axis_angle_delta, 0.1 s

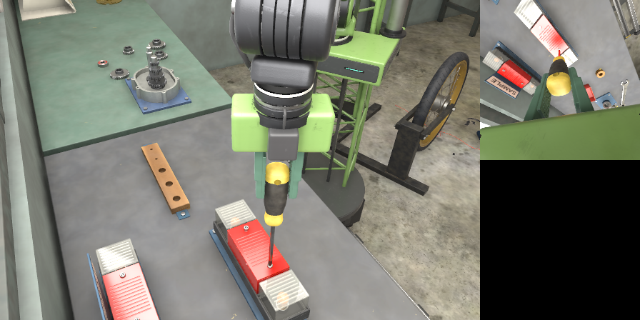R 1035 237 1179, 0 1 -100, -46 89 0, 30. Base. Camera 1406 381 1566, -68 -36 -64, -47 88 0

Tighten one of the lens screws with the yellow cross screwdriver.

position: 0.0 0.0 0.4; rotation: 0.00 0.00 1.00 6.0; gripper: 2.1
base: 0.0 0.0 0.0
